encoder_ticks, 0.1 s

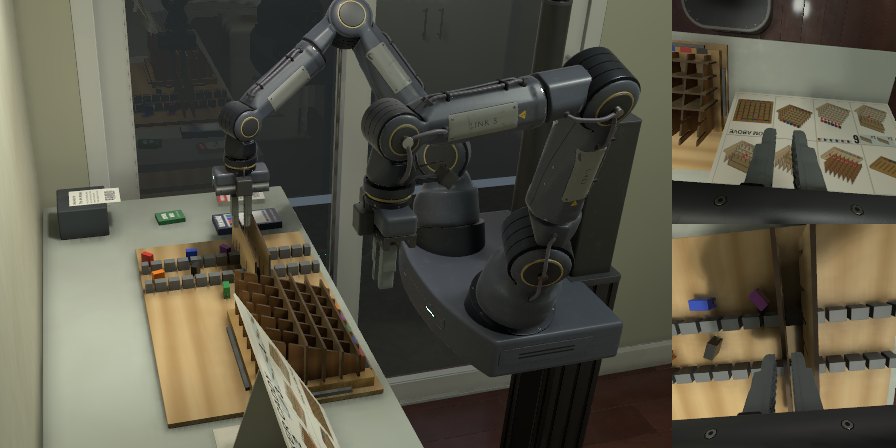R joints 29 33 29 98 -43 58 -69, 474 -286 126, 0 0 -100, -100 0 0, 13. L joints -16 3 -21 91 -19 85 -4, 389 331 345, 0 0 -100, 1 100 0, 14. Torso joints 588. Base. Camera 780 1313 987, -27 -84 -47, -96 29 4
2373,2427,2373,3166,1564,2709,1265,13,1868,2082,1812,3083,1830,3013,2006,14,588,0,0,2048

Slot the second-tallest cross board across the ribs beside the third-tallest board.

2383,2451,2377,3174,1536,2689,1285,13,1868,2082,1813,3082,1830,3013,2006,14,588,0,0,2048
